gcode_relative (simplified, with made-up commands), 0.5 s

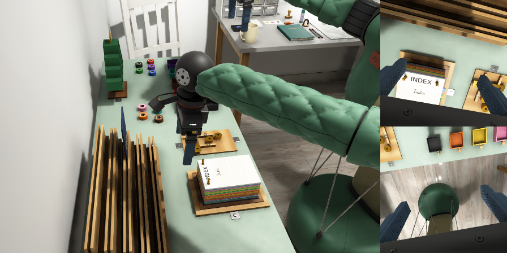R 608 -206 313, 0 0 -100, 0 -100 0, 110. L 873 161 146, 12 -1 -99, -7 -100 0, 110. Camera 1006 752 684, -19 -76 -62, -97 24 1

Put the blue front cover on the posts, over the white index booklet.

T1 G91 G1 X-0.3 Y-0.3 Z0.1
T2 G91 G1 X42.1 Y-35.5 Z19.3 A-1.6 B-20.4 C0.3 S110.0
